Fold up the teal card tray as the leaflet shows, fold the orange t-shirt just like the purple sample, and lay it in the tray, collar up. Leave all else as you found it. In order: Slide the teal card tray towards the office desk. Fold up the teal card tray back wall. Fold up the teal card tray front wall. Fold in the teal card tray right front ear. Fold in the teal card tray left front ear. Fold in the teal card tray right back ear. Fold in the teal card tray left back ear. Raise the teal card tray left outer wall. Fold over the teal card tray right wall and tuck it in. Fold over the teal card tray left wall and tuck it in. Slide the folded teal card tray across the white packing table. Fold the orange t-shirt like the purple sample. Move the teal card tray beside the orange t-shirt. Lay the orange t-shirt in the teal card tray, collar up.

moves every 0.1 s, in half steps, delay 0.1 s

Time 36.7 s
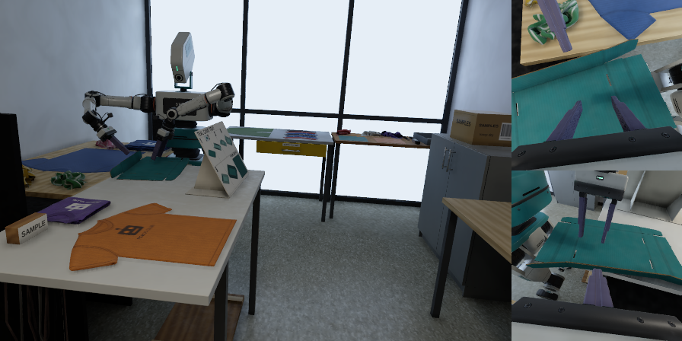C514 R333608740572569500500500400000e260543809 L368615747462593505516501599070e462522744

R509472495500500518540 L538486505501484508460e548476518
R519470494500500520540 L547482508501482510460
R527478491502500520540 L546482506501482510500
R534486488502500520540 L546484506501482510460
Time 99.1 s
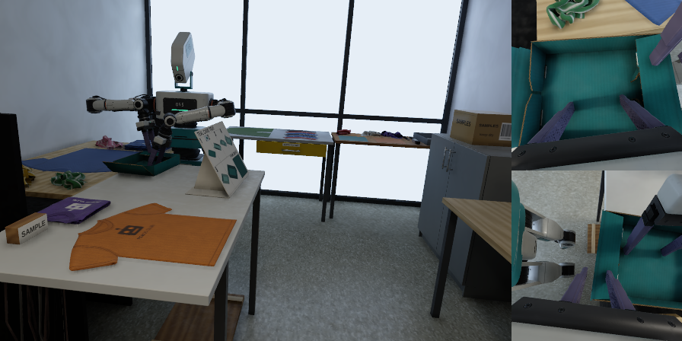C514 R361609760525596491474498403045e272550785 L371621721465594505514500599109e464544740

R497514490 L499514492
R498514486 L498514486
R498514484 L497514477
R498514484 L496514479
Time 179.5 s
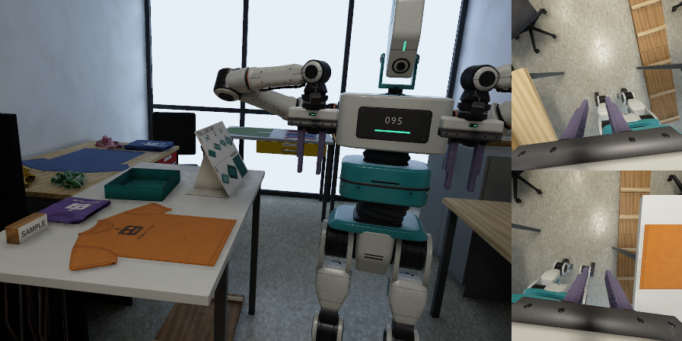C514 R538565497500600499405500530040e480508542 L627565468500600500405500530041e705492472

B535498428
L498500500 B536497425
B538497423
B539497421
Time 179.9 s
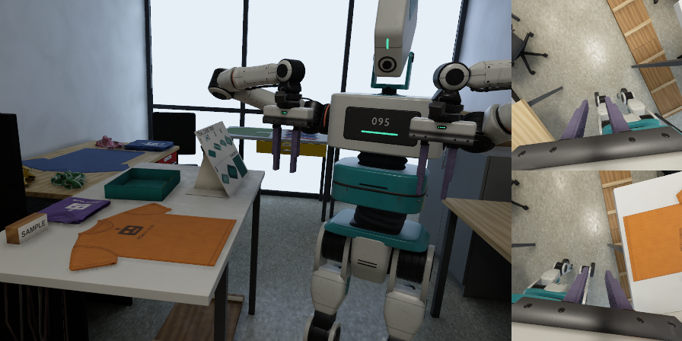C514 R520565501500600499414500551040e474508557 L601565452500600500414500551041e678492440

B538497421
R500500502 B537497422
B537498424
B535498428
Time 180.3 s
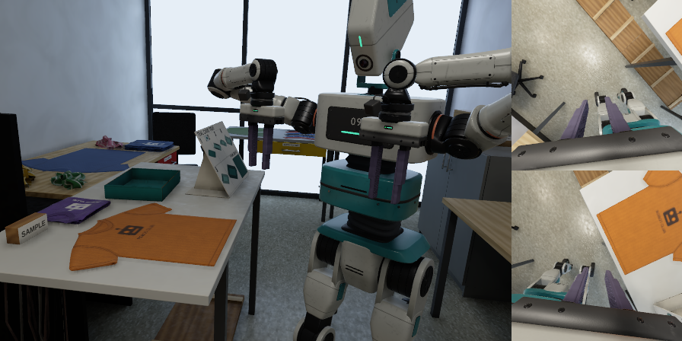C514 R503565509500600499429500570040e472509575 L569565443500600500429500570041e641492412

B533498432
R500500500 B530498438
B527498444
B524499451
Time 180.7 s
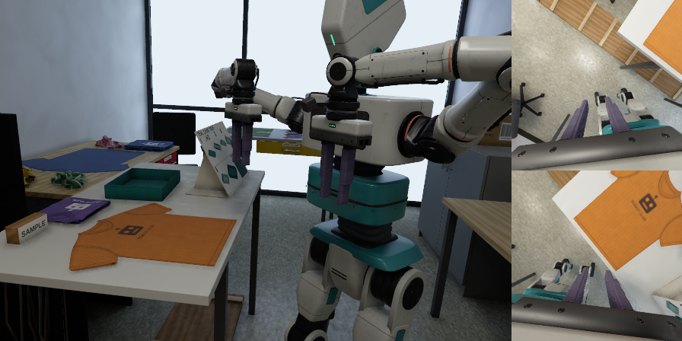C514 R490565519500600499445500583040e474509591 L542565440500600500445500583041e604492395

L502500500 B520500459
B515500469
B511500478
B507500487
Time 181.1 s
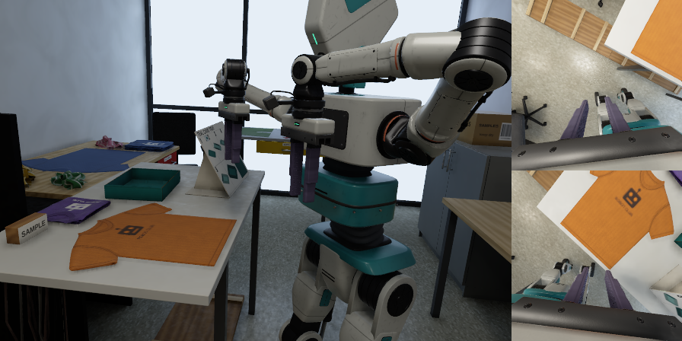C514 R484565526500600499455500589040e476509600 L526565442500600500455500589041e581492389

R500500498 L502500498
B500500499
B500500498
B502500496
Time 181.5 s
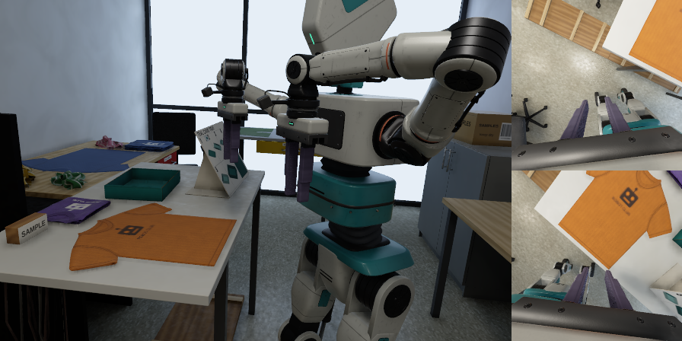C514 R484565527500600500456500590040e477508601 L525565442500600500456500590041e577492388

B503500494
B504500493
B504500492
B505500490
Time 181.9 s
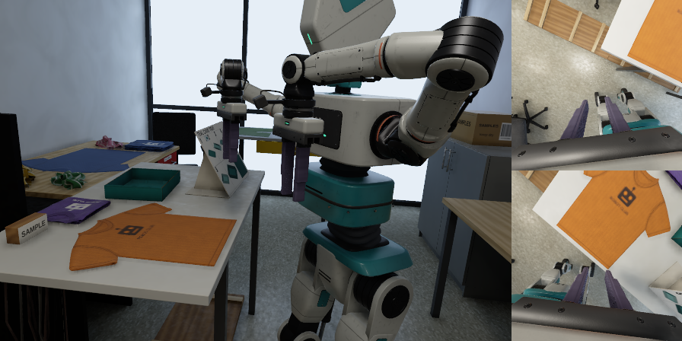C514 R483565528500600500458500591040e477508602 L522565442500600500458500591041e574492387

B505500489
B506500488
B507500487
B507500486
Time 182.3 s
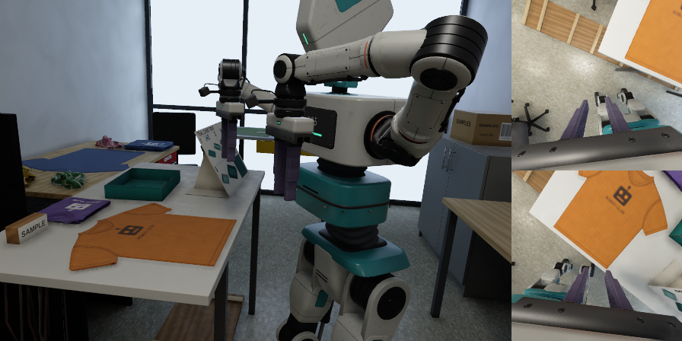C514 R481565530500600500461500592040e478508604 L517565443500600500461500592041e567492386

B507499485
B507499484
B508500484
B508500484
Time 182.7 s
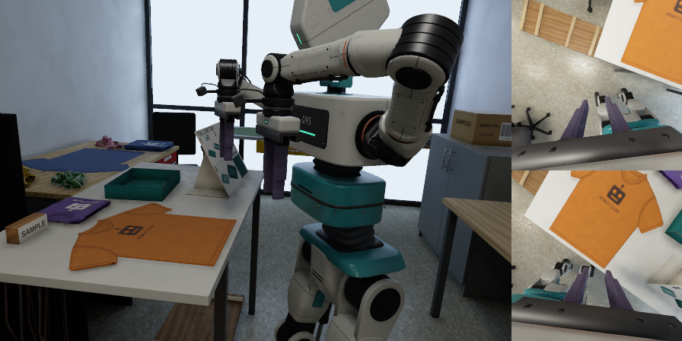C514 R479565533500600499465500594040e479508608 L511565445500600500466500594041e559492386

B508500483
B508500483
B509500483
B509500483
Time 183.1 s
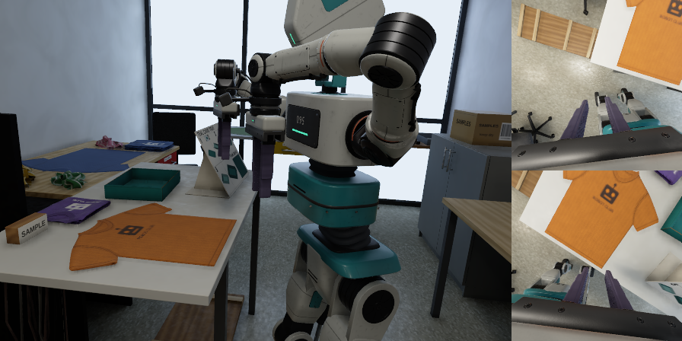C514 R477565537500600500470500596040e481508611 L504565447500600500471500596041e549492385

B508500483
B508500483
B508500483
B508500484
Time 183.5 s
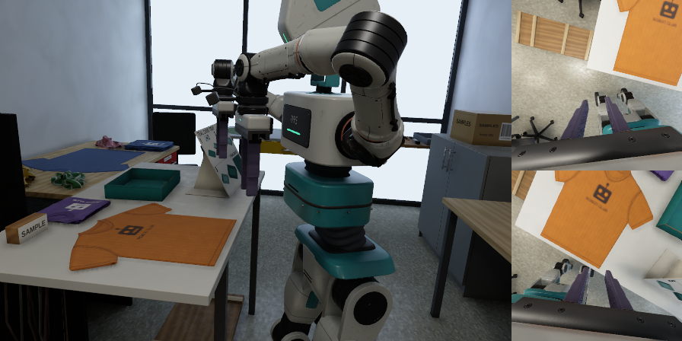C514 R475565540499600500476500597040e483508614 L498565449500600500476500597041e539492385

B507500485
B507500486
B506500487
B506500488
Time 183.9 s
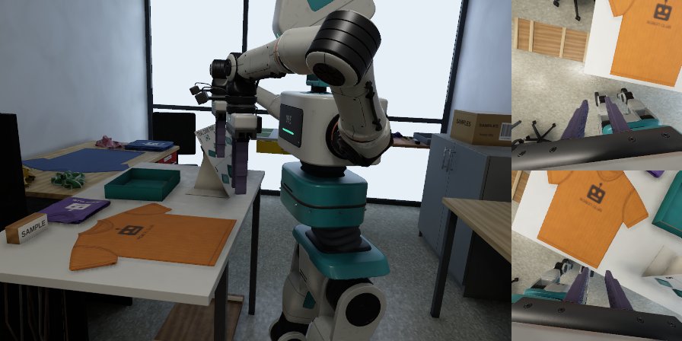C514 R473565544499600500480500598040e485508617 L492565451500600500480500598041e530492386

B506500489
B505500490
B504500491
B503500493
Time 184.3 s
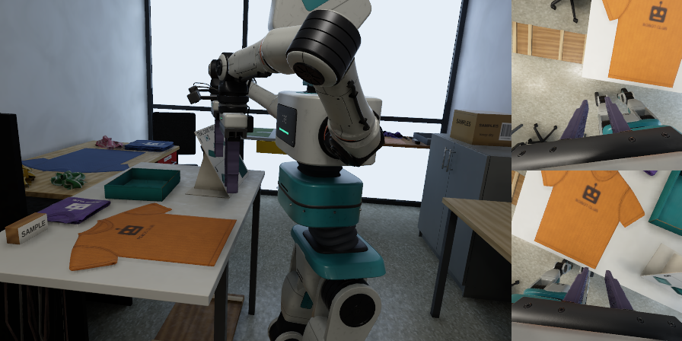C514 R472565546500600500483500599040e487508619 L488565453500600500483500599041e523492387

B503500494
B502500495
B502500497
hold
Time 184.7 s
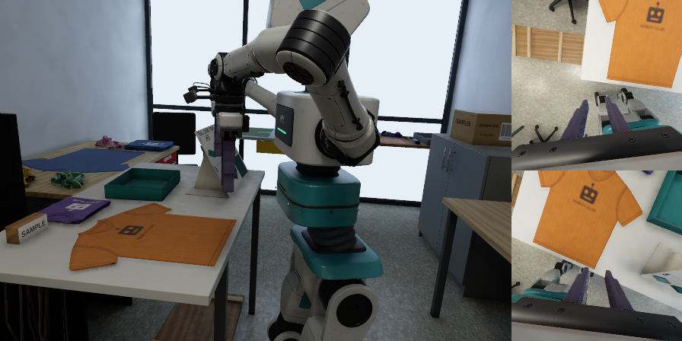C514 R472565547500600500485500599040e488508620 L486565454500600500485500599041e519492387

hold
hold
hold
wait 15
Le493512495
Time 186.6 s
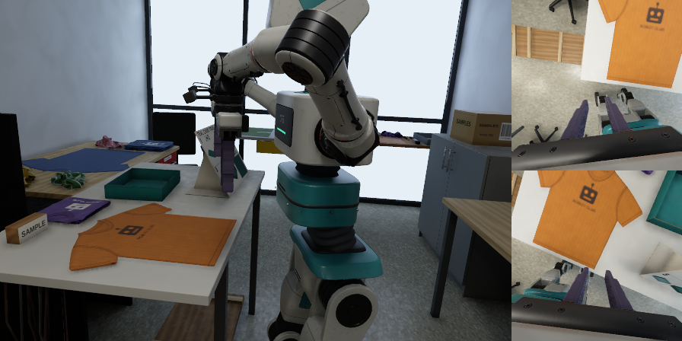C514 R472565547500600500485500599040e488508620 L485565454500600500485500599041e519492387

Le483530490
Le477542487
Le475546489
Le475546491
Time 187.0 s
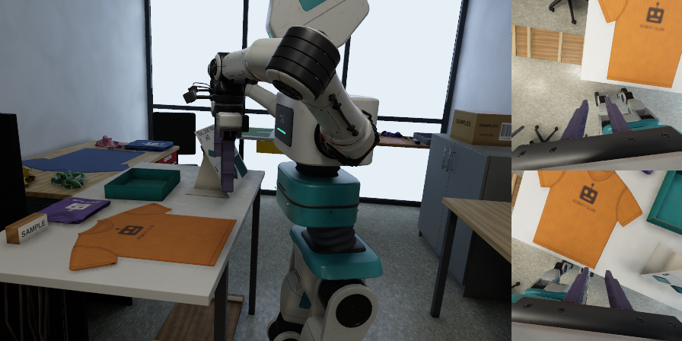C514 R472565547500600500485500599040e488508620 L485565454500600500485500599041e516497385

Le474546495
Le474546497
R496502500500500500510 L500502502500500500510e474544501
R472512499500502504500 L497514524500504500500e466526514
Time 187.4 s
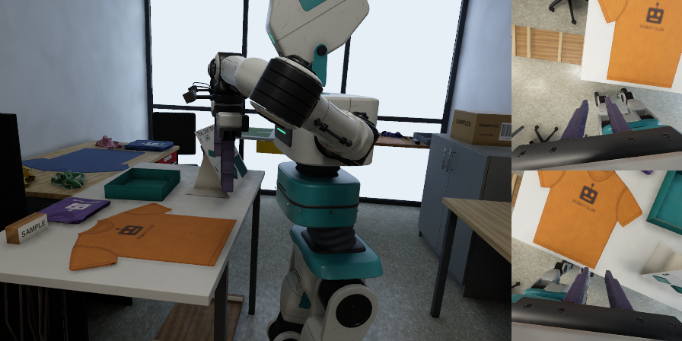C514 R472565547499600500485500599040e488508620 L485565454500600500485500599041e510508384

R444526497501506510500 L496526550500506500500
R430532499501508512500 L492532564500506500500
R428532499499508512500 L492534566500508500500
R430532496499508512500 L494534564500508500500
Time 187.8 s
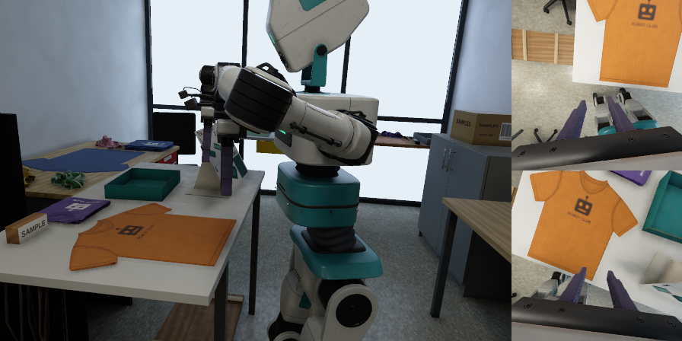C514 R459571547493600500490499599050e485510619 L484571465500600500489500599051e501511390

R430532497501508512500 L494532564500508500500
R428532497500508514500 L492532564502508500500
R428532497500506514500e485506488 L492532562502508500500
R430530497500506514500e486504486 L494534564502508500500
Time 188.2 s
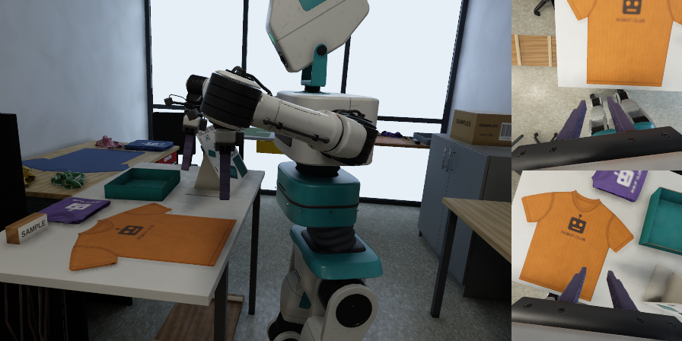C514 R444578546484599501496499600050e481513616 L483578479501600500496500600051e490512403

R430530497500508514500e484508486 L494534564500508500500e462522560
R430532497499508512500 L492532564500508500500e466524560
R428530497499508512500 L492532564502508502500
R430530497500508514500 L494532562502506502500
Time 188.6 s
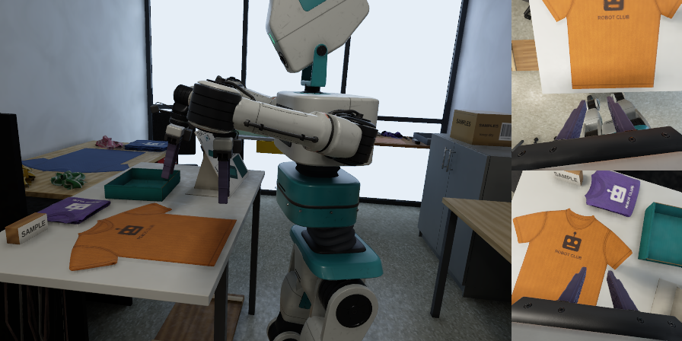C514 R428585545476597502501499600050e477515613 L481586493501600500502500600051e482516417

R430530496500506514500 L494532562502506500500
R430530497498506514500 L492532564502508500500
R430530497498508514500 L492532564502508500500
R432532498501508512500e479510473 L494534562500508500500
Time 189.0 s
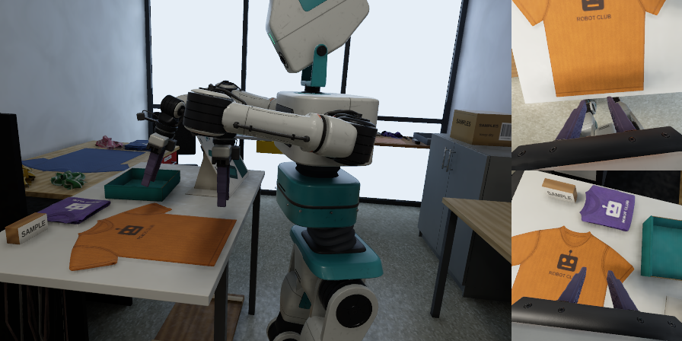C514 R412592545466594503507499600050e473519608 L480593507501600500508500600051e477520431

R432534498501506512500 L495536560500506502500
R436538498499506512500 L493540556502506502500
R442544499499504510500 L496546552
R446548499501502510500 L498550546502502500500
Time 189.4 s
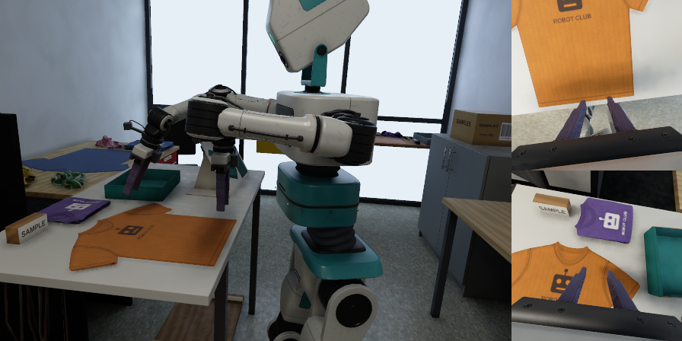C514 R397600544459591505512500599050e468522602 L478602520500600500512500599051e475524444

R452554498501502508500 L499554542
R456558499501502508500 L499558540
R460558501 L500558536
R476548501500500504500 L501548522
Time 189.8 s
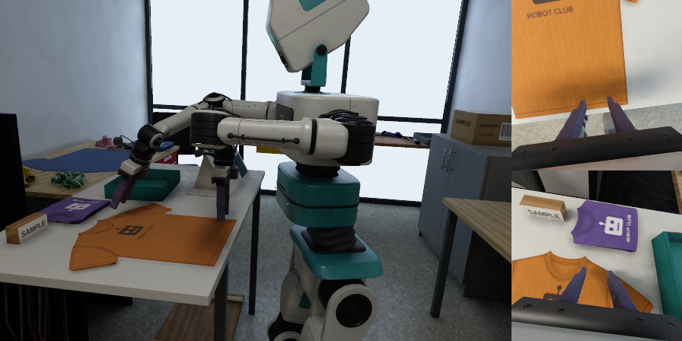C514 R387612544454589506514500599050e464529596 L478614530501600500513500599051e475532455

R492534499 L501534506
R500522500 L500522500
R500514500 L500516500
R500510500 L500510500
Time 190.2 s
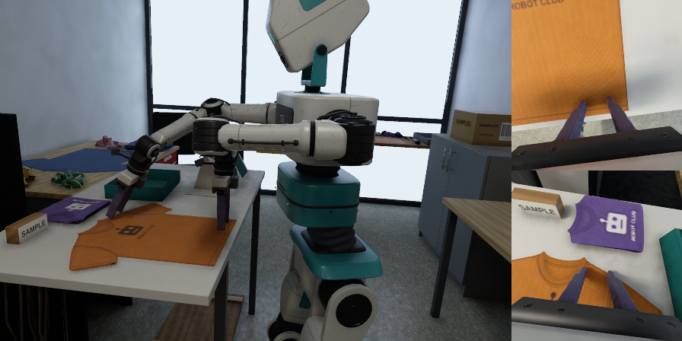C514 R385619544453588506514500599050e463534593 L478621531500600500513500599051e476536458

R500508498 L500508500
hold
R500502500
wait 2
R498500496500500500460 L498504496500502500490
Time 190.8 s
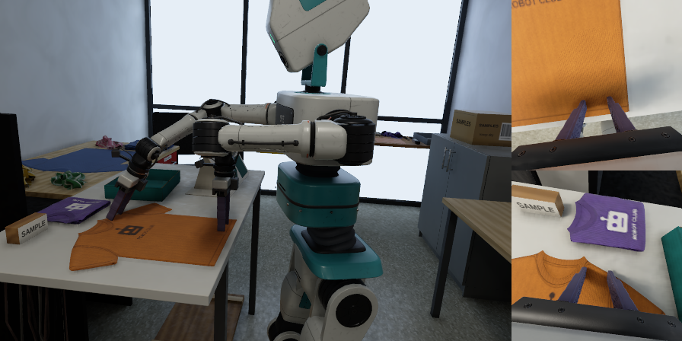C514 R385621544453588506514500599050e463535593 L478622532500600500513500599051e476537458

R499500492500500500490e495494489 L499504492500502500490
R499500490500500500490 L497506488500500500490
R497502490500500500490 L497506488
R497502492 L497504488500500500490
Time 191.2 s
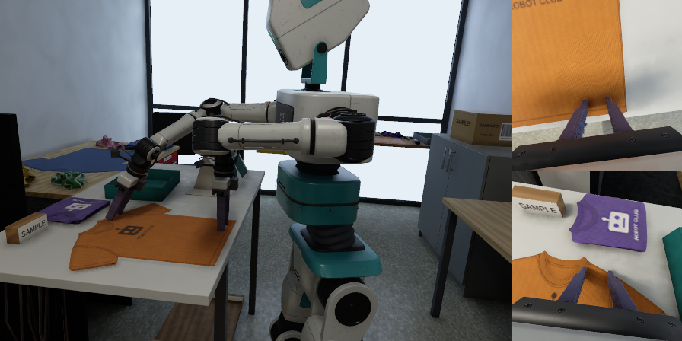C514 R385620543453588506514500599050e462534592 L478622530500600501514499599041e476536457

R499500490500500500490 L498504486498500500490
R499500490500498500490 L497506488498500500490
R497500490500498500490 L497506488500500500490
R497502490500500500490 L498504486500500500490
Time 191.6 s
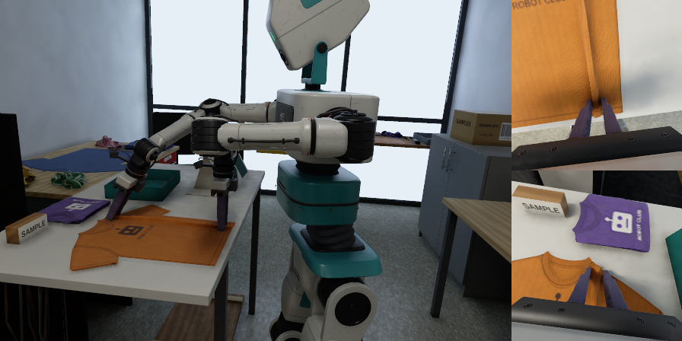C514 R384621541453588506513500599030e462535590 L478622528500600500514500599021e476536455

R499502490500500500490 L498504486498500500490
L499506492498500500494
R500500500500500500490 L500506496500500500494
R498502500500500500490
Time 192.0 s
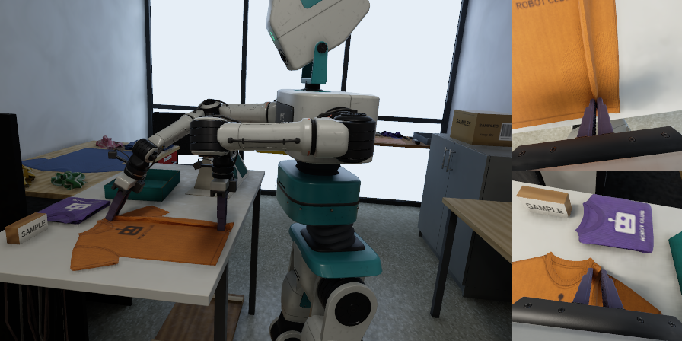C514 R384621539453588506513500599020e461535589 L478622527500600500514500599005e475536454

R498502500500500500490
R500500500500500500491
R500500500500500500495 L500506496498498498490
R500500500500500500495
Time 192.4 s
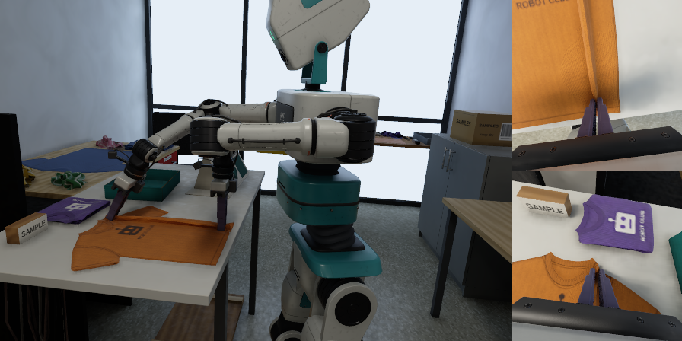C514 R384621539453588506513500599010e461535588 L478622527500600501514499599005e475536453

R500502500500500500495
hold
hold
hold
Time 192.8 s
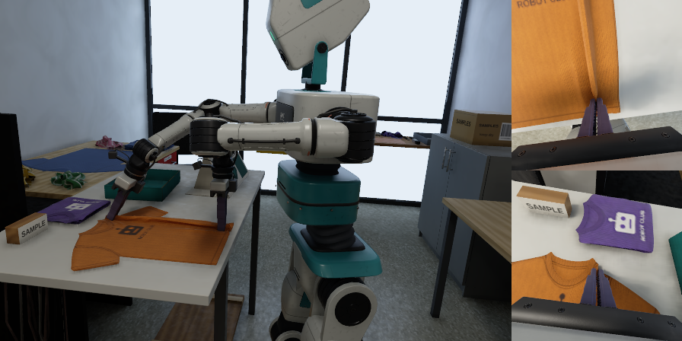C514 R384621539453588506513500599004e461535588 L478622526500600501513499599004e475536453

hold
R498500502500500500490
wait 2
R500500500 L500504496
R498494498 L501498494
R497486494 L501490490
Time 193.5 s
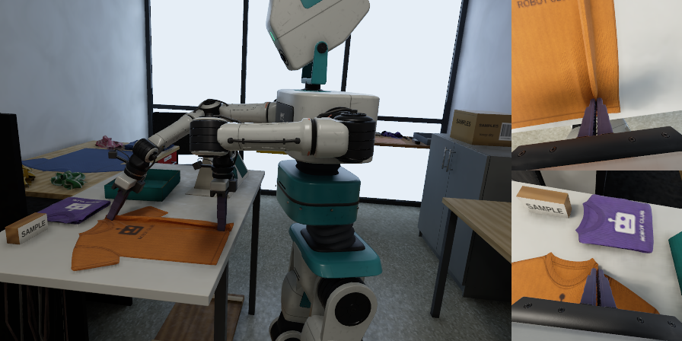C514 R384621539453588506513500599004e461535589 L478622526500600500513499599004e475536453

R496474483496500500500 L500476484496500502500
R495464475492500501500 L499466478492500501500
R494458469492500501500 L496460469490500501500
R495456461492500501500 L495454459490502501500
